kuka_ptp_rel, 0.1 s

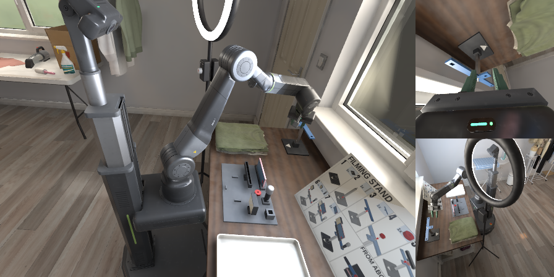R joints -13 37 65 25 54 -47, 692 161 221, 34 43 -84, -76 65 3, 37. Torso joints 366. Base. Camera 32 -608 743, 19 79 -59, 98 -19 6

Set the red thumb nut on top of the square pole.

PTP_REL {A1 0.11, A2 -2.61, A3 4.41, A4 -1.93, A5 -2.77, A6 4.46}
